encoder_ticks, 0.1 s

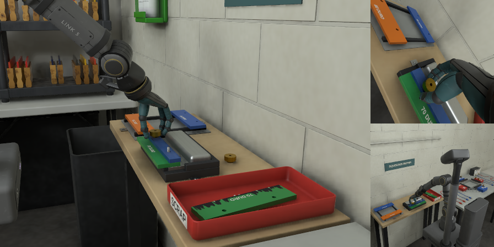R joints 18 13 18 120 32 15 -49, 495 43 60, -1 -1 -100, 94 34 -1, 34, tips 13 16 105, 20 62 105, 6 62 106. Torso joints 527. Base. Camera 245 -834 342, 34 90 -27, 94 -35 0
2250,2198,2258,3417,2407,2215,1488,34,13,16,105,20,62,105,6,62,106,527,0,0,2048

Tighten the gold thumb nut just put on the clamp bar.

2396,2278,2360,3325,2492,2402,1111,34,13,16,105,20,62,105,6,62,106,526,0,0,2048
